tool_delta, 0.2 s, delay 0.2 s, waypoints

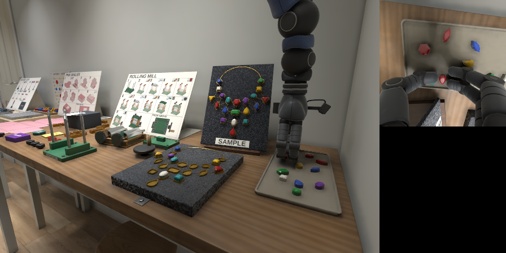R 283 215 542, 0 100 0, -49 0 -87, 18, tips 0 -21 159, 15 20 160, -15 19 160. Base. Camera 228, 0 23 97, 100 1 0

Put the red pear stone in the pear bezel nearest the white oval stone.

R500501505500499501501t500499501i500500500m500500500 B500500500
